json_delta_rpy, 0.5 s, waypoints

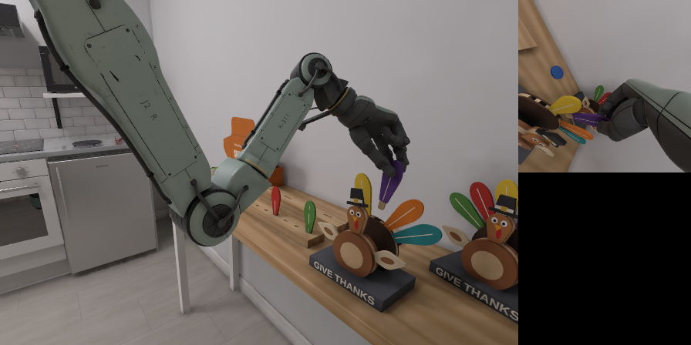R 583 -231 267, -11 -61 -78, 98 -21 2, 2, tips 20 46 148, 31 67 150, 8 67 150, -13 52 68. Base. Camera -39 -408 429, 71 64 -28, 67 -74 0

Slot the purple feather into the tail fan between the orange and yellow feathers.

{"arm": {"position": {"x": -7.0, "y": -0.8, "z": -16.1}, "rotation": {"roll": -0.3, "pitch": 0.1, "yaw": -0.2}, "grip": 0.00, "thumb": {"thumb_x": 0.9, "thumb_y": 9.2, "thumb_z": -2.5}, "index": {"index_x": -1.0, "index_y": -5.1, "index_z": -1.8}, "middle": {"middle_x": -0.3, "middle_y": -4.7, "middle_z": -2.6}, "ring": {"ring_x": 0.0, "ring_y": 0.1, "ring_z": 0.0}}}
